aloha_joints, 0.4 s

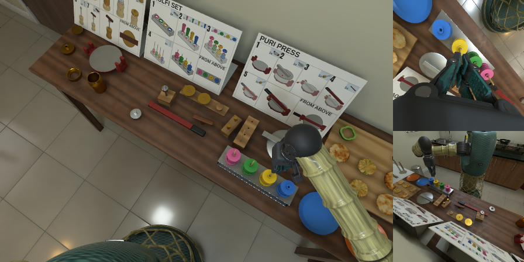R joints 129 99 73 132 -80 -110 41, 426 -513 202, 0 0 -100, 11 99 0, 4. Torso joints 557. Base. Camera 207 -256 1043, 38 1 -93, -1 -100 -1
[2.249, 1.737, 1.273, 2.297, -1.393, -1.918, 0.724, 0.03, 0.557, 0.000, 0.000, 0.000]

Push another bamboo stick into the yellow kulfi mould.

[2.198, 1.777, 1.201, 2.326, -1.488, -1.830, 0.698, 0.00, 0.557, 0.000, 0.000, 0.000]
